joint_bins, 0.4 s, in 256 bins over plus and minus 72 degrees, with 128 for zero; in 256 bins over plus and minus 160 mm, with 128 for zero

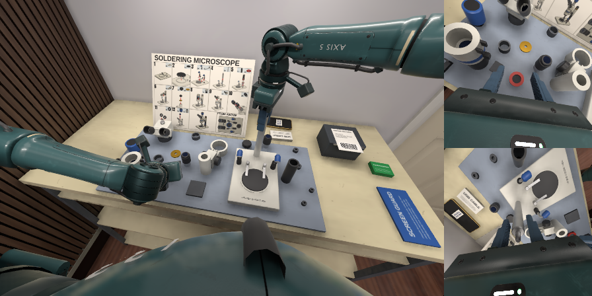R joints 109 11 -112 71 -66 81 -15, 531 -39 1030, 0 -1 -100, -94 35 0, 35. L joints 83 56 -115 140 -160 91 -65, 397 240 917, 67 24 -71, 34 -94 0, 56. Torso joints 413. Base. Head 10 46. Camera 109 14 1342, 68 12 -72, 17 -99 0

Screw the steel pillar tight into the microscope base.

128 128 128 128 128 128 128 64 128 128 128 128 128 128 128 131 128 128 128 128 128 128
